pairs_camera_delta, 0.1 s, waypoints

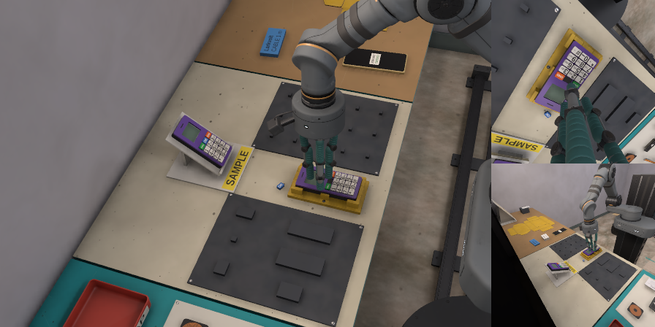R 154 27 1256, 9 74 66, 84 30 -45, 28. Camera 1830, -7 -65 -76

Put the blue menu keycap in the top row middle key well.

position x=-40 y=-6 z=+9 rotation rx=-0.3 ry=-32.9 rz=-29.9
